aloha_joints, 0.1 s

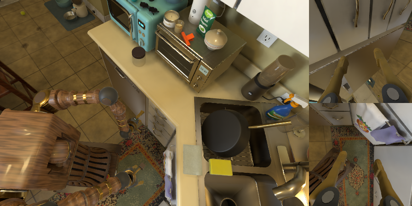R joints 134 -3 22 98 -25 -22 9, 506 -57 829, 27 15 -95, 49 -87 0, 72. L joints 106 7 20 100 69 73 -106, 478 332 700, 35 75 -57, -23 -52 -82, 70. Torso joints 263. Camera 553 -80 1803, 2 44 -90, 100 7 5
[1.843, 0.129, 0.345, 1.739, 1.209, 1.268, -1.846, 0.70, 2.338, -0.047, 0.390, 1.708, -0.445, -0.382, 0.154, 0.72, 0.263]

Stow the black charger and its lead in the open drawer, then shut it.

done
